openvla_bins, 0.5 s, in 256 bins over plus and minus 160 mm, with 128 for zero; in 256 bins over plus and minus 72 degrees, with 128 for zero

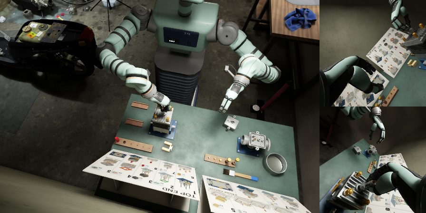R 14 7 824, 3 49 87, 92 34 -22, 2, tips 13 30 104, 20 47 105, 5 44 105. L 271 4 814, -22 75 63, 46 -49 74, 37, tips 12 -14 105, 17 -64 105, 4 -64 106. Base. Camera 969, -1 -46 -89

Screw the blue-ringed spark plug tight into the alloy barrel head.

129 130 131 128 129 128 0 128 128 128 128 128 128 128 128 128 128 128 128 128 128 128 117 128 128 128 128 128 128 128 128 128 128 128 128
